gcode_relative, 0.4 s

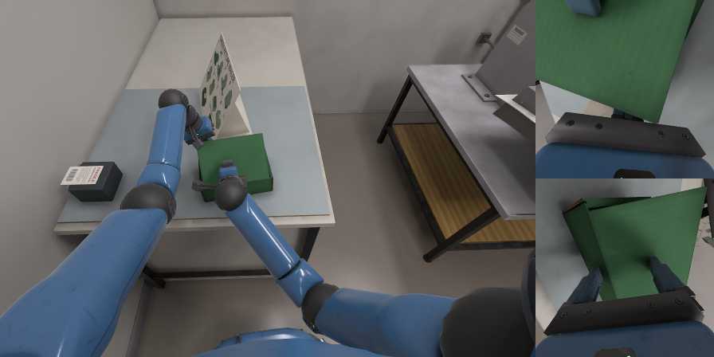R 608 50 105, 75 6 -66, 65 5 75, 85. L 738 106 117, 14 -30 -94, -3 95 -31, 0. Base. Camera 103 -9 763, 59 -7 -80, -12 -99 0

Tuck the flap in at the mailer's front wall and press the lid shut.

T1 G91 G1 X3.8 Y-0.1 Z-4.7 A-0.4 B5.3 C0.2 S84.5
T2 G91 G1 X0.8 Y1.0 Z-7.8 A0.2 B1.3 C0.0 S0.0
